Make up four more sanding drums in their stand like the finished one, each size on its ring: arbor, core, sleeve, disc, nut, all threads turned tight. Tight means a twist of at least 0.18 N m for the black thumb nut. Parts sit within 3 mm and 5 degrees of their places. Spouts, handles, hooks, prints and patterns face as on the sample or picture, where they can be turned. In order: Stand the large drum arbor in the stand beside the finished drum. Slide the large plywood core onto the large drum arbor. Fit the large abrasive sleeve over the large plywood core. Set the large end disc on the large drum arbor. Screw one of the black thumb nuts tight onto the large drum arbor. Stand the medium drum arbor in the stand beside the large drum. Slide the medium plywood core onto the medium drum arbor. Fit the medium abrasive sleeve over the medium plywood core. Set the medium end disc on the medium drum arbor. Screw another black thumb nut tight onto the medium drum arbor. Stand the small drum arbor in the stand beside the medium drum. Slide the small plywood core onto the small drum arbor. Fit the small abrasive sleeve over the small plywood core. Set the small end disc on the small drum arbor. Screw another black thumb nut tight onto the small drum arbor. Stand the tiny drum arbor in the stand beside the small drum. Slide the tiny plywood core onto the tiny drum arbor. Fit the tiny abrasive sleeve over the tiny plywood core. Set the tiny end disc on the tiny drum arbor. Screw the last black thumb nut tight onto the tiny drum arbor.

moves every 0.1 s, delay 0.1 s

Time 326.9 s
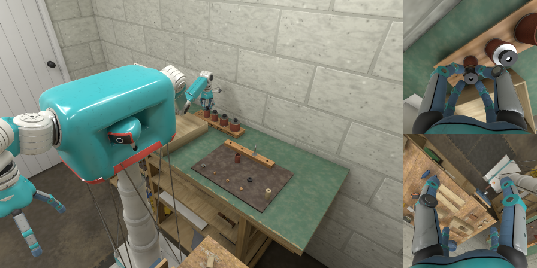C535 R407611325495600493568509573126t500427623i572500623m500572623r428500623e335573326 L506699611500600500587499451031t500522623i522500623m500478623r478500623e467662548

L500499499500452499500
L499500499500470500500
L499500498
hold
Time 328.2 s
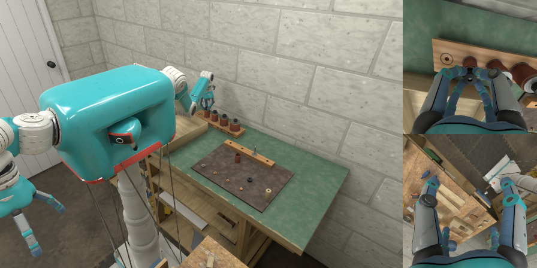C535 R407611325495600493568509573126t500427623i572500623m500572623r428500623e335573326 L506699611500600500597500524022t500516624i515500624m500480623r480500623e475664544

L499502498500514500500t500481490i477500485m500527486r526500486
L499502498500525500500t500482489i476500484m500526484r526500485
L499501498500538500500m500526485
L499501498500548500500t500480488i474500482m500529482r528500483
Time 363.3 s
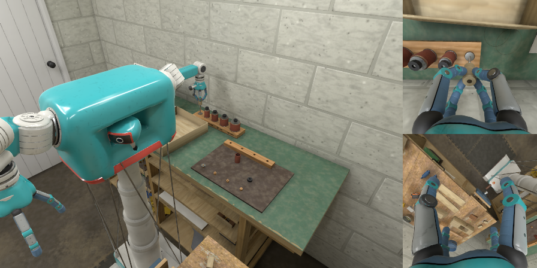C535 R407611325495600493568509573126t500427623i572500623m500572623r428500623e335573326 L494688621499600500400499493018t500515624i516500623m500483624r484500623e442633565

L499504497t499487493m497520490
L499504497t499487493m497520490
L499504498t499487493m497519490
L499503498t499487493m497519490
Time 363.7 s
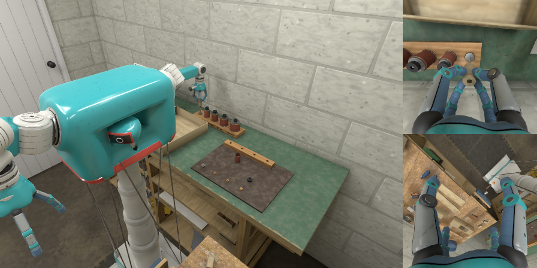C535 R407611325495600493568509573126t500427623i572500623m500572623r428500623e335573326 L494689621499600500400499493019t500515624i516500623m500483624r484500623e442634565

Lm497519490
Lm497520490r518500490
Lm497520490
Lm497519490
L499502497m497519490
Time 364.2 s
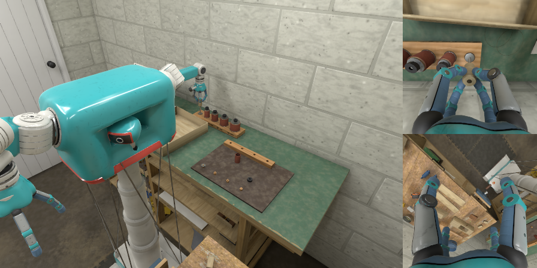C535 R407611325495600493568509573126t500427623i572500623m500572623r428500623e335573326 L494690621499600500400499493019t500515624i516500623m500483624r484500623e442634565

L499510497m497519490
L499520498m497520490
L499527498m497520490
L499528497m497520490
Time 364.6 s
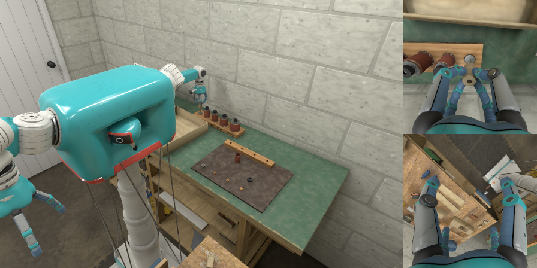C535 R407611325495600493568509573126t500427623i572500623m500572623r428500623e335573326 L494694621499600500400499493019t500515624i516500623m500483624r484500623e443636564

L498522497m497519490
L498515497t499487494m497519490
L499508497t499487494m497519490
L499504497m497520490
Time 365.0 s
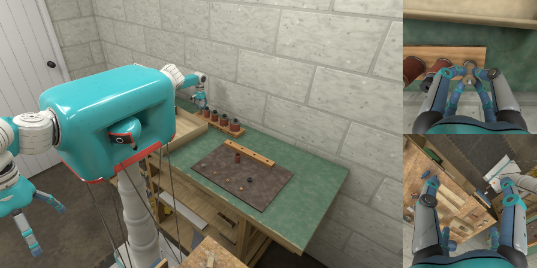C535 R407611325495600493568509573126t500427623i572500623m500572623r428500623e335573326 L494705620499600500400499493019t500515624i516500623m500483624r484500623e445640563

Lt499487493m497519490
Lt499487493m497519490
Lt499487493m497519490
Lt499487493m497519490
Lt499490495i488500494m498515493r514500493
Lt500497499i496500498m499505498r505500498
L499499498t500501500i501500500m500499500r499500500
Lt500502500i502500500m500498500r498500500
L499498498t500503500i503500500m500497500r497500500
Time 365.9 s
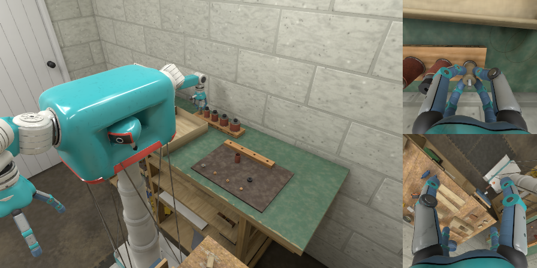C535 R407611325495600493568509573126t500427623i572500623m500572623r428500623e335573326 L494705620499600500400499493021t500516624i517500623m500482624r483500624e445640563

L499488497t500504500i504500500m500496500r496500500
L500477495t500512499i511500500m500490499r489500500
L504473485t500510499i509500500r491500500
L510474473m500494499
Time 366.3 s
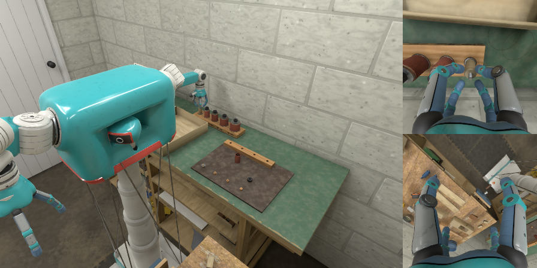C535 R407611325495600493568509573126t500427623i572500623m500572623r428500623e335573326 L495698619499600500400499493036t500524624i524500623m500475624r476500624e444638564

L516480463
L520488455
L522494451
L522497450e518517496
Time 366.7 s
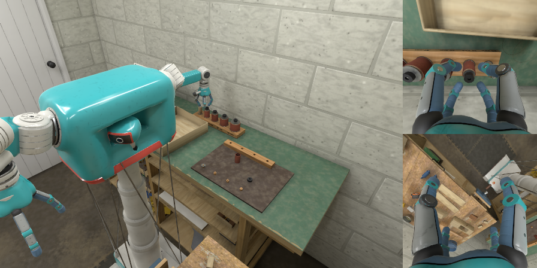C535 R407611325495600493568509573126t500427623i572500623m500572623r428500623e335573326 L503690603499600501400499493044t500529623i529500623m500471623r472500624e439639562

L521498450
L521499451
L521499451
L522500450
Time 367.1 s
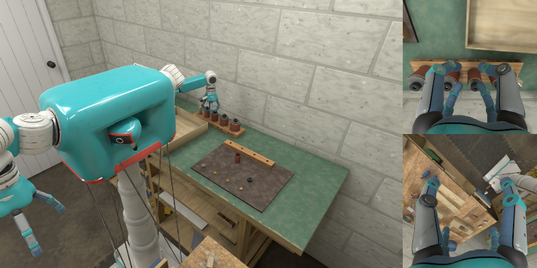C535 R407611325495600493568509573126t500427623i572500623m500572623r428500623e335573326 L513690582499600501400499493044t500529623i529500623m500471623r472500624e441645559

L522500451e527505503
L521499451e527496509
L520499451e530494510
L521499451e534494510
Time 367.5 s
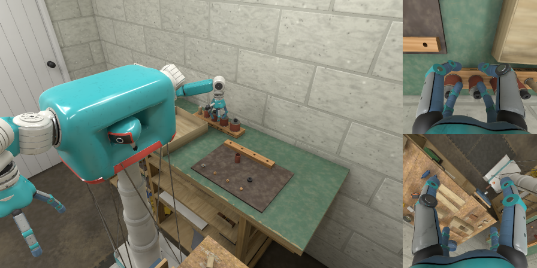C535 R407611325495600493568509573126t500427623i572500623m500572623r428500623e335573326 L523689561499600501400499493044t500529623i529500623m500471623r472500624e448647559

L522499451e539492510
L521499451e542493507
L521499451e545493505
L521499450e548492502
